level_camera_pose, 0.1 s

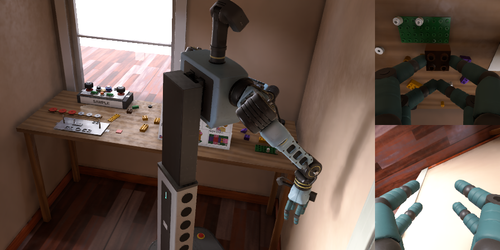R 436 904 934, 0 100 0, 58 0 82, 46, tips 18 -31 131, 19 31 131, -19 31 131, -19 -31 131. L 476 963 1668, 2 99 15, -98 -1 20, 24, tips 19 20 130, 19 -20 131, -19 -5 125, -19 4 125. Base. Camera 1904, 2 50 86, 100 -5 0
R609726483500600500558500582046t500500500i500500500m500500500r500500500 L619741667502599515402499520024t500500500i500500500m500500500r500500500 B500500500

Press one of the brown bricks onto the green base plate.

Rr500501500 L619756667503599515402500520010t500471487i500544466m500526481r500475482
